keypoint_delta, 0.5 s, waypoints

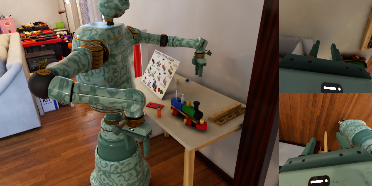R -42 530 630, 0 100 0, -85 0 53, 68. L 375 529 1375, 0 100 0, 22 0 -97, 38. Base. Camera 711, -3 43 90, 100 6 0

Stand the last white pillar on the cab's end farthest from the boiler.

R499499501500500500500500500 L499500501501500499501500499 B436586501
